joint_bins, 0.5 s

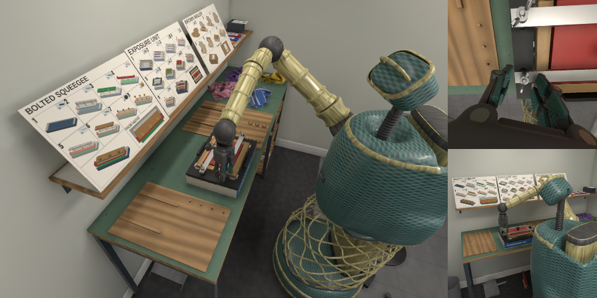R joints 129 22 59 109 -58 -68 105, 644 33 142, -1 1 -100, -57 -82 0, 46. Torso joints 493. Camera 603 747 937, 4 -74 -68, -100 -8 2

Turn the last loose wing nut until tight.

124 112 134 112 133 125 130 105 128
